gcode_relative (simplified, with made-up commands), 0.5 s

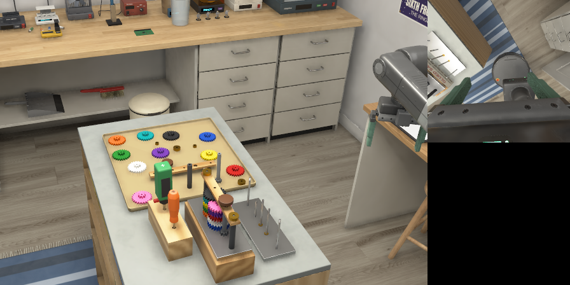R 427 139 352, 0 0 -100, 0 -100 0, 110. Base. Camera -778 435 1084, 83 12 -55, 16 -99 3

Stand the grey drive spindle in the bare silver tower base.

G91 G1 X-0.1 Y0.1 Z0.0
M100 (base) 98.9 -67.2 10.9
